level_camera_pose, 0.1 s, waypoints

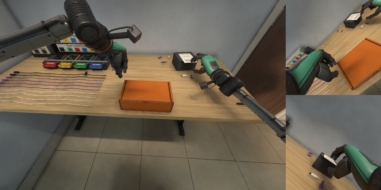R 278 313 539, -20 58 79, -13 -82 56, 33, tips 15 23 124, 23 71 125, 6 71 125, -10 40 66, -22 39 60. L -82 244 369, 1 100 3, -20 3 -98, 19, tips 15 -30 124, 21 -64 125, 4 -64 125, -13 -64 122, -28 -67 109. Base. Head 0 31. Camera 1195, 0 71 71, 100 0 0
R569578385480558579487418556033t500500500i500500500m500500500r500500500l500500500 L479561342501600503480503402019t500500500i500500500m500500500r500500500l500500500 B500500500 E500500

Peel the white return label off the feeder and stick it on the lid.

R569579394481558579487419557023t500505500i500495500m500495500l500500501 L479561342501600502480503402019m500499500 E501502
